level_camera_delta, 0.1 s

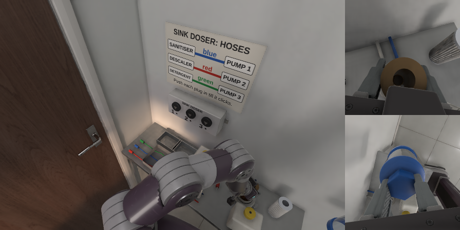R 616 590 136, 1 100 1, -14 1 -99, 41. L 379 820 333, 60 75 27, 41 0 -91, 60. Base. Camera 936, 0 70 71, 100 0 0

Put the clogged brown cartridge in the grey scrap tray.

R500499500500500500460 L499486500500500500490 B500500500
